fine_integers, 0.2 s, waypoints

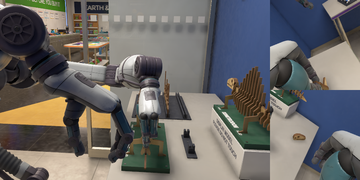R 652 -519 249, 0 -1 -100, 100 0 0, 50, tips 22 23 153, 30 93 155, 6 94 154. L 750 -274 136, 1 -8 -100, -19 98 -8, 0, tips 22 -46 153, 25 -68 155, 9 -56 79. Base. Camera 754 -917 489, -6 96 -28, 100 7 1
65156,-51883,24879,22138,22192,-91,5021,2153,2285,15290,2968,9336,15473,599,9358,15401,74957,-27372,13641,-2964,31196,-1288,0,2170,-4641,15265,2461,-6786,15482,872,-5558,7881,0,0,0

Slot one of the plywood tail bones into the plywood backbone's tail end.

65169,-51880,24869,22223,22215,-9,5027,2159,2190,15351,2970,9352,15489,594,9323,15454,74942,-27260,11430,-3033,31181,-1278,9,2334,-5400,15055,2556,-6101,15304,872,-5478,7932,14,-6,0
